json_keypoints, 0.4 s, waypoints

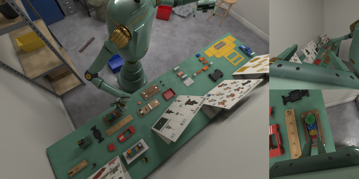R 181 -569 70, -18 -40 -90, -90 44 -1, 19. L 438 248 520, 17 -98 -7, -93 -14 -34, 110. Base. Camera 398 -698 1092, -17 34 -93, 87 49 2
{"right": {"points": [202.9, -519.9, 177.5, 198.5, -577.0, 70.2, 163.7, -560.1, 69.7]}, "left": {"points": [416.8, 366.1, 527.8, 377.2, 239.1, 497.2, 497.9, 257.3, 541.9]}, "base": [0.0, 0.0, 0.000]}

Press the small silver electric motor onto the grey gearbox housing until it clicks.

{"right": {"points": [203.0, -521.8, 170.9, 194.4, -576.6, 63.5, 168.4, -563.8, 63.0]}, "left": {"points": [416.3, 365.8, 528.2, 376.9, 238.8, 497.4, 497.5, 257.0, 542.2]}, "base": [0.1, 0.5, 0.000]}
